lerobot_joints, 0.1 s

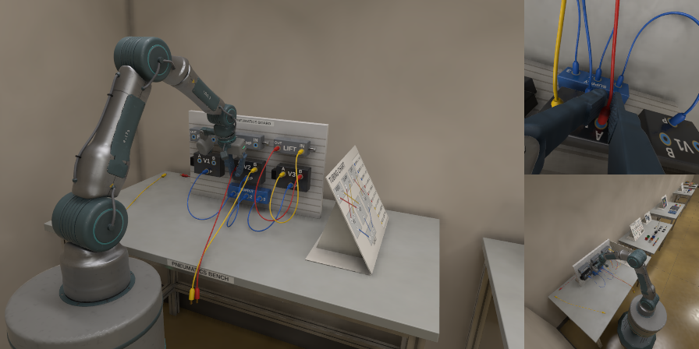R joints 2 23 101 4 35 -9, 650 -16 149, 36 2 -93, -6 100 0, 10. Torso joints 75. Base. Camera -523 -722 593, 85 43 -31, 46 -89 3
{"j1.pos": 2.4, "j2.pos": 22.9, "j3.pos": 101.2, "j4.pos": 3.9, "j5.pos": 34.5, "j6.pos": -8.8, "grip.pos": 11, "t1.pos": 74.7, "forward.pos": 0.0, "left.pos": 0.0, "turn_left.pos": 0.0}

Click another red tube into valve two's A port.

{"j1.pos": 2.4, "j2.pos": 23.4, "j3.pos": 99.9, "j4.pos": 3.5, "j5.pos": 36.9, "j6.pos": -8.4, "grip.pos": 0, "t1.pos": 74.7, "forward.pos": 0.0, "left.pos": 0.2, "turn_left.pos": 0.0}
